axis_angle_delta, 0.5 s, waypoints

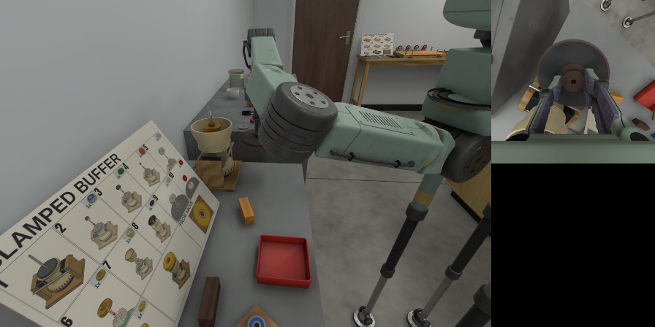R 601 -250 170, 0 0 -100, -48 88 0, 38. Camera 620 438 470, 4 -85 -52, -100 -3 -4

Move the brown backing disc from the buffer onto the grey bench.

position: -0.6 0.1 -11.1; rotation: -0.46 0.88 0.11 0.3; gripper: 0.0
